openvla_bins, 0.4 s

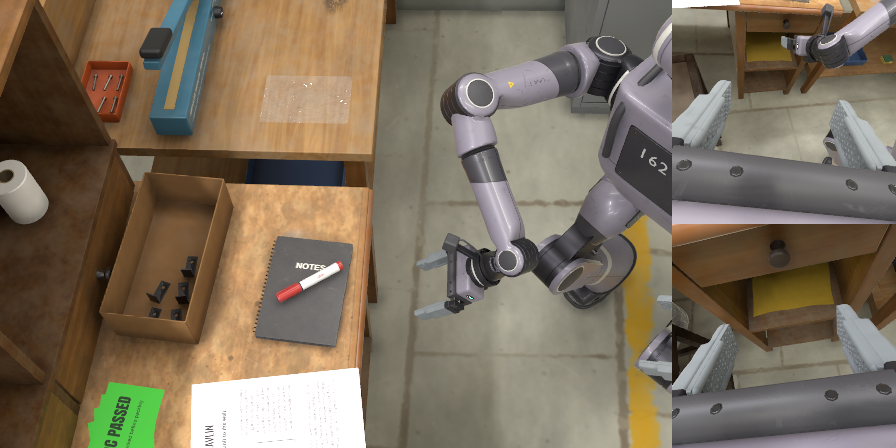R 168 123 1589, -70 31 64, 9 -85 51, 94. L 466 159 1206, -69 0 73, 40 -84 37, 94. Camera 1534, -8 -51 -86

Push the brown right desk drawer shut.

done
